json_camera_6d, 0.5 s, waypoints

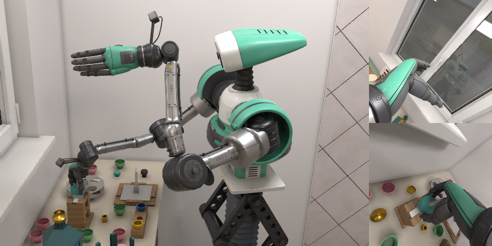R -414 250 1853, -2 92 38, -54 -34 78, 51, tips 16 13 124, 24 79 125, 6 79 126, -10 43 56, -22 41 51. L -261 -186 1332, -83 0 55, 54 -20 82, 96, tips 15 12 123, 21 -106 124, 4 -106 125, -13 -107 122, -28 -104 102. Base. Camera 1108, 3 -92 -38
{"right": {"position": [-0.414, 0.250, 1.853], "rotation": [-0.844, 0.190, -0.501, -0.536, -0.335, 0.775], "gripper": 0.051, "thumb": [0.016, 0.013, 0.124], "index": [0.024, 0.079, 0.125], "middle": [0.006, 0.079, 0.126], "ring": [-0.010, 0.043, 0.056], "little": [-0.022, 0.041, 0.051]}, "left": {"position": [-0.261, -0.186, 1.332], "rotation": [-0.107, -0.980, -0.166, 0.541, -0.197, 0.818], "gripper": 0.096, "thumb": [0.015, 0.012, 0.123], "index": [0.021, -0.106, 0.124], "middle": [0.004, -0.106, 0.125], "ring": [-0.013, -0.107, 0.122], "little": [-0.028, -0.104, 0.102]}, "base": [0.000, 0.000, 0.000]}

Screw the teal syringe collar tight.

{"right": {"position": [-0.413, 0.251, 1.850], "rotation": [-0.739, 0.245, -0.628, -0.674, -0.299, 0.676], "gripper": 0.065, "thumb": [0.015, 0.006, 0.124], "index": [0.024, 0.087, 0.125], "middle": [0.006, 0.088, 0.125], "ring": [-0.010, 0.042, 0.058], "little": [-0.021, 0.039, 0.054]}, "left": {"position": [-0.260, -0.186, 1.332], "rotation": [-0.107, -0.980, -0.165, 0.541, -0.197, 0.818], "gripper": 0.096, "thumb": [0.015, 0.012, 0.123], "index": [0.021, -0.106, 0.124], "middle": [0.004, -0.106, 0.125], "ring": [-0.013, -0.107, 0.122], "little": [-0.028, -0.104, 0.102]}, "base": [0.000, 0.000, 0.000]}
